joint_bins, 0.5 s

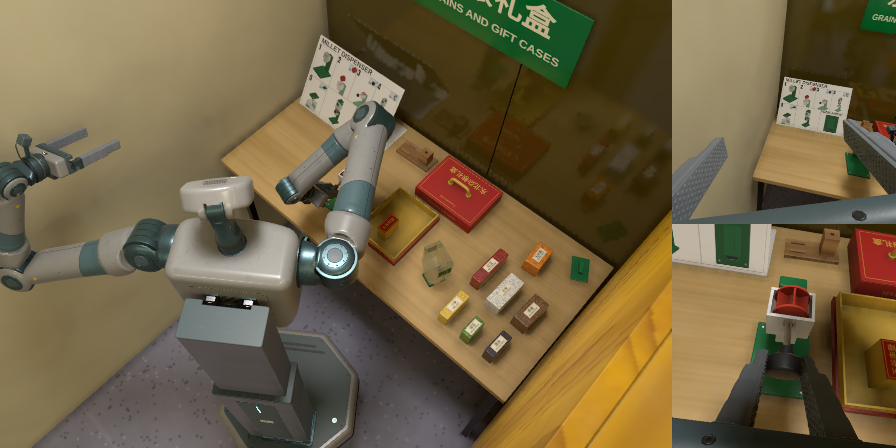R joints 96 10 -133 125 53 -92 -18, 531 -147 164, 53 -40 -75, -60 -80 0, 36. L joints -19 66 91 136 -62 86 25, 334 438 623, 81 -45 -37, -39 -89 24, 128. Torso joints 853. Base. Camera -546 -375 1848, 49 10 -87, 13 -99 -4

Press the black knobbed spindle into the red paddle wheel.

126 142 133 123 121 129 111 48 128 129 128 127 128 128 128 255 126 128 128 128
